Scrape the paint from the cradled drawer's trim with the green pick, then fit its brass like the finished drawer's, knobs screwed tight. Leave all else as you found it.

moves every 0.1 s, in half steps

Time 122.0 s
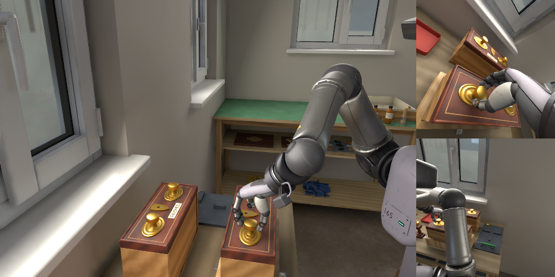C520 R522600395500600500414500552032t512517605i520561606m506561605r492536547e580532444

R504498498499356502500i500502500r500499504
R504498498499356502500m500501500r500499505
R504498498499356502500r500500506e459554637
R503498497499358502500r500499505
R500498500499360502500
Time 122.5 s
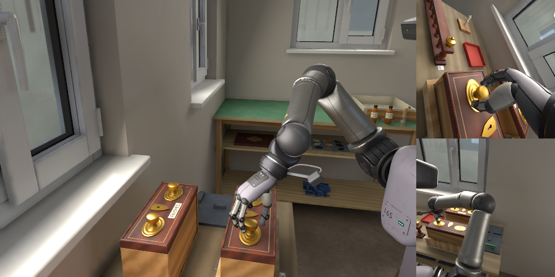C520 R523600395501600500411501455036t513515605i520563605m506563605r492534553e575537472

R497498500499362502500e436616584
R496498502499362502500t500501500r500500501
R496500502499360502500
R499500502499356502500
R501500498497354500500e442586447
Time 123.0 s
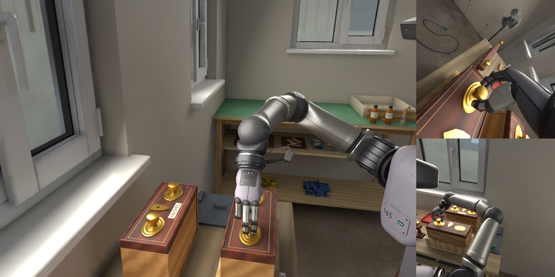C520 R522600395501600502485502401035t513515605i520563605m506563605r492534555e562559481

R503498497497354500500
R503500497497354500500t500506500i500494500m500495500
R503500497497354500500
R505498497497364500500t500506500i500494500m500495500
R505498497498404499500t500502500i499498500m500499500
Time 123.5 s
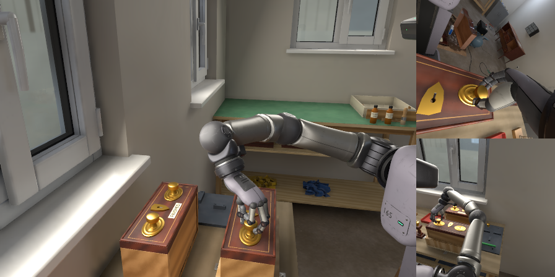C520 R522600395500600500575500434027t513520605i520559606m506559605r492534555e553569460

Rt501516496i499492498m499494498r500500499
R503498500500480500500t501529489i498487496m499488495r500500497
Rt502530488i498487495m499488495
Rt501526490i498486496
R504496498t501523492i499487496m500490496r500500498
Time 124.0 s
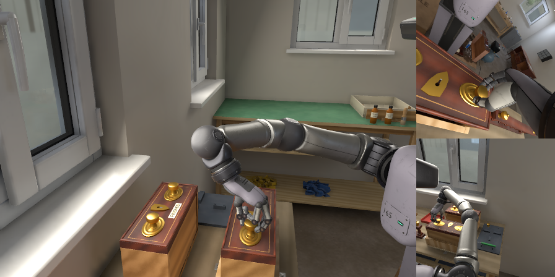C520 R522601395501600499588499453023t514522604i520557605m504557604r492534553e553569452

Rt500520493i499489497m500491497r500500498
R504496498502528501500t500517495i499491498m501493498r500500498e497502529
R503498500502570501500t499510498i499495499m501496500r500500498
R503498500500608500500t499509498m500497499r500500498
R503498500500630500500t500508498i499496499m500497499r500501498
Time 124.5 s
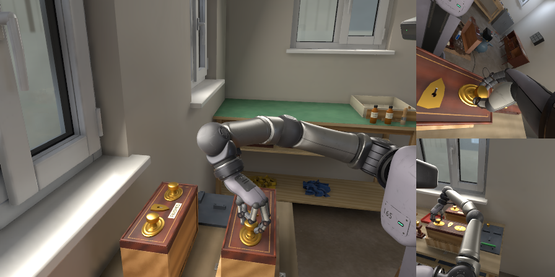C520 R523600395499600501571501430024t513521605i520557605m506558605r492534550e554569462

R501498498498638499500t501507498m500497499e534470622
R501498498497640500500
R501498498497640500500t502510498i499494499m500495499r500501500
R501498498497642500500t502516496i499492498m499492498r500501499e559418551
R501496498497642500500t502519494i498490497m499491497
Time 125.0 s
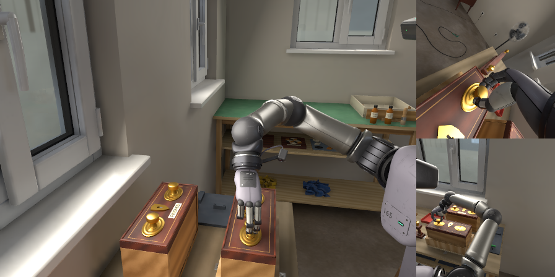C520 R523601395500600502482502402024t513521604i520557605m505558605r492535548e562558481

R501498498497640500500t502519495e569386479
R501498498497640500500t502517495m500492497
R501496498499642502500t502516496i499492498e568388411
R500496500499642502500t503515496m500493498
R500496500500644503500t503514496
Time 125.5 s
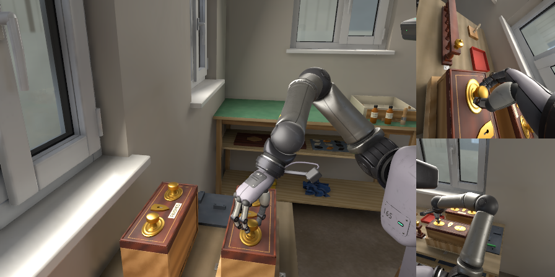C520 R523601395501600501409502459023t513521604i520557605m505558605r492536548e575536470

R502496501500644503500t503513497i499493498m500494498r500501499e543454364
R502498501500644503500
R502498501500642503500t501512497e513502368
R502496501500642503500m500495498
R503498500502642501500e488540383
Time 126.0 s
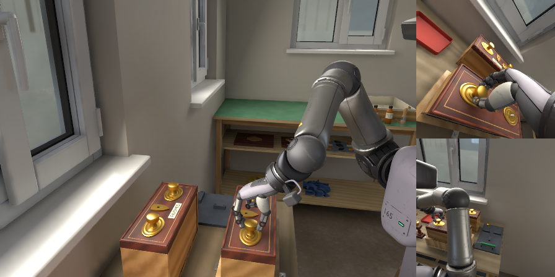C520 R522601395501600500416501555024t514521605i521556605m505557605r492537547e581531443

R503498500502640501500t501512497
R504498498502586501500t501506499i499497500m500498500
R504496498502500501500t501500500i500501500m500500501e501500498
R503496500500424500500t501498500i500502500m500501500e514468556
R504498501500380500500t501497500i500503500m500502500
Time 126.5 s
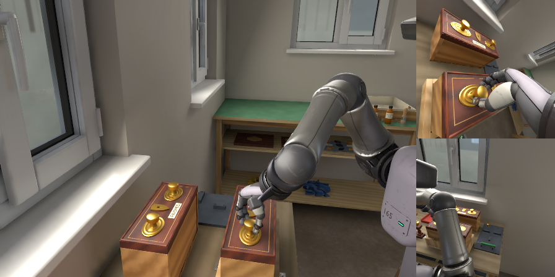C520 R522600395500600500444500583027t514519605i521558605m505558606r492537547e579535434

R504498498500364500500t500496500i500504500m500504499e513460612
R504498498500360500500t499495500i500505500m500504500r500499502
R504498498500358500500t499497500m500503500r500499504e489494636
R504498498499358502500r500499504
R504498498499358502500t499500500r500499505
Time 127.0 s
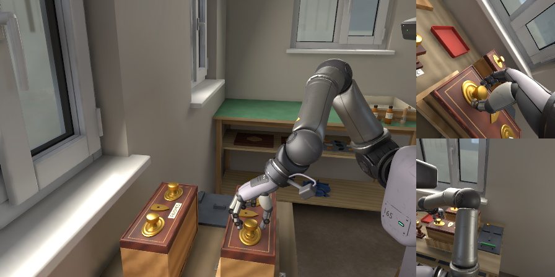C520 R523600395501600501400501502036t514515605i521563605m505563605r492536550e580531458

R504498498499358502500i499500500r500499504e450568635
R501500498499360502500r500499504
R499500502499364502500r500499503
R496498502499364502500
R496498502499362502500e432624535
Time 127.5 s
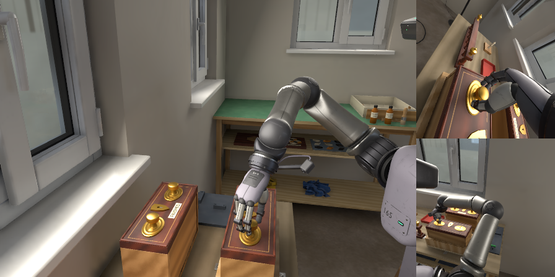C520 R523600395501600501442501419036t513515605i520563605m505563605r492534555e568548480

R497498500499360502500
R500500500497358500500
R501500498497356500500
R503500497497356500500
R503498497497356500500t500506500i500495500m500495500e462542380
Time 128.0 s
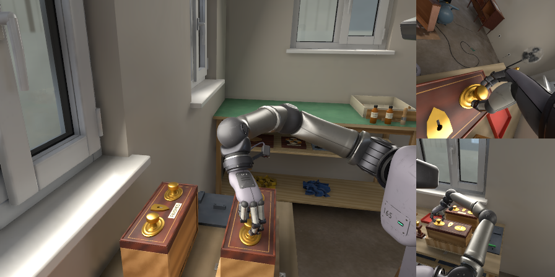C520 R522601395500600501535501406036t513515605i520563605m505563605r492534555e557566473

R503498497497356500500
R504498498498380499500t500506500i500495500m500495500
R505498497498422499500t500505499
R506498499t501517495i499492498m500493497r500500498
Rt502530488i499486496m500487495
